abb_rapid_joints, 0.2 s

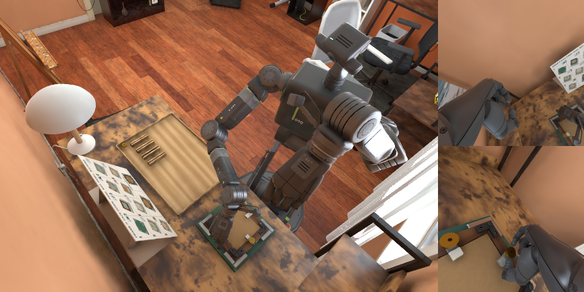R joints 51 21 -63 84 26 -67 46, 559 -63 55, 0 -1 -100, 98 19 0, 17, tips 16 24 107, 18 69 108, 6 44 67, -10 41 60, -22 41 54. L joints 121 -1 -56 33 65 -98 18, 581 34 621, 0 0 -100, -97 25 0, 6, tips 17 -32 106, 18 -62 108, 6 -43 74, -10 -41 66, -22 -39 59. Torso joints 320. Base. Camera 893 35 1145, -53 -27 -81, -56 82 8
T_ROB_R: MoveAbsJ [50.6,21.1,-63.1,83.6,25.8,-66.6,45.6], vmax, fine, tool0;
T_ROB_R: g_MoveTo 17.0;
T_ROB_R: Set_thumb [16.3,24.3,106.6];
T_ROB_R: Set_index [18.4,68.8,108.2];
T_ROB_R: Set_middle [6.4,43.6,67.3];
T_ROB_R: Set_ring [-9.6,40.7,59.8];
T_ROB_R: Set_little [-22.1,40.6,53.6];
T_ROB_L: MoveAbsJ [121.2,-0.8,-55.7,33.1,64.7,-98.2,18.0], vmax, fine, tool0;
T_ROB_L: g_MoveTo 5.7;
T_ROB_L: Set_thumb [17.2,-32.0,106.1];
T_ROB_L: Set_index [17.7,-62.1,108.4];
T_ROB_L: Set_middle [6.5,-43.4,74.3];
T_ROB_L: Set_ring [-9.7,-40.6,66.3];
T_ROB_L: Set_little [-21.7,-38.6,59.3];
Set_torso [320.3];
Set_base [0.0,0.0,0.0];

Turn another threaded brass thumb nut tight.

T_ROB_R: MoveAbsJ [54.5,25.4,-66.1,79.5,48.2,-53.0,14.3], vmax, fine, tool0;
T_ROB_R: g_MoveTo 17.2;
T_ROB_R: Set_thumb [16.4,23.6,106.7];
T_ROB_R: Set_index [17.0,69.1,108.2];
T_ROB_R: Set_middle [6.4,43.7,73.3];
T_ROB_R: Set_ring [-9.6,40.7,64.8];
T_ROB_R: Set_little [-21.4,40.4,56.1];
T_ROB_L: g_MoveTo 5.6;
T_ROB_L: Set_thumb [16.8,-32.0,106.6];
T_ROB_L: Set_index [17.4,-61.8,108.3];
T_ROB_L: Set_middle [6.5,-43.4,74.5];
T_ROB_L: Set_ring [-9.7,-40.6,66.2];
T_ROB_L: Set_little [-21.5,-38.6,59.3];
